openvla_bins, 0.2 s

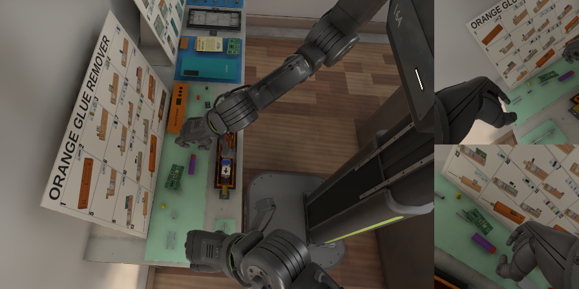R -60 9 729, -2 45 89, -99 -13 4, 11, tips 14 23 91, 14 56 92, 5 36 62, -8 34 55, -18 33 50. L -21 181 534, -1 25 97, 100 7 0, 9, tips 12 -24 105, 13 -55 105, 6 -36 62, -8 -34 55, -18 -32 50. Base. Camera 687, 2 -45 -89

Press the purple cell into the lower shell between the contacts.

126 140 124 128 129 129 33 128 128 128 128 128 128 128 128 128 128 128 128 128 128 128 128 128 128 128 128 128 30 128 128 128 128 128 128 128 128 128 128 128 128 128 128 128 128 128 128
